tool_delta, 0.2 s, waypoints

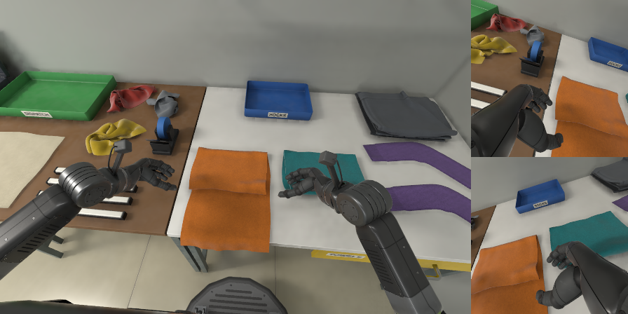R 145 536 312, -71 69 15, 46 29 84, 57, tips 15 11 124, 21 83 125, 4 83 126, -13 83 121, -27 85 109. L -186 537 335, 72 69 5, 34 -29 -89, 57, tips 15 -11 124, 21 -83 125, 4 -83 125, -13 -83 121, -28 -86 110. Base. Head 4 52. Camera 1438, 0 79 61, 100 0 0

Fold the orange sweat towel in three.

R496495500498496482501t500500500i500500500m500500500r500500500l500500500 L497507500502497518501t500499500i500500500m500500500r500500500l500501500
